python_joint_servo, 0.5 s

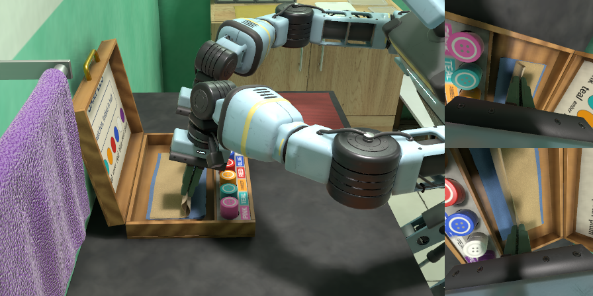R joints 127 12 -92 68 79 -81 -33, 669 -53 64, 28 -1 -96, 96 0 28, 2. L joints 127 23 -91 74 -101 81 -37, 672 131 62, 27 0 -96, 96 1 27, 2. Torso joints 292. Base. Camera 623 975 680, -2 -85 -53, -100 2 0
right.servo_j([2.222, 0.204, -1.605, 1.184, 1.384, -1.414, -0.569])
right.gripper.move(0.002)
left.servo_j([2.208, 0.395, -1.588, 1.296, -1.757, 1.412, -0.637])
left.gripper.move(0.002)
torso.move(0.292)
base.move(0.000, 0.000, 0.000)

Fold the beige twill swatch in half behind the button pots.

right.servo_j([2.183, 0.216, -1.604, 1.218, 1.404, -1.433, -0.550])
right.gripper.move(0.000)
left.servo_j([2.174, 0.408, -1.595, 1.333, -1.734, 1.429, -0.618])
left.gripper.move(0.006)
